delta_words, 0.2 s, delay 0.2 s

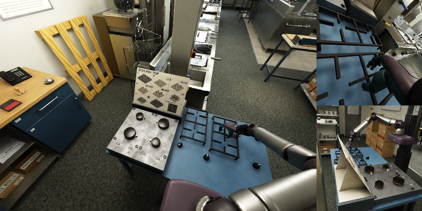R 501 834 456, 0 100 0, -42 0 91, 49, tips 15 15 125, 24 79 125, 6 80 125, -10 40 66, -21 39 60. Base. Camera 886, 0 75 66, 100 0 0

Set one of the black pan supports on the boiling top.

R down 2 near 1 tipaway 0 close 15t501507499i499495500m500495500r500501499l500500499 B500500500
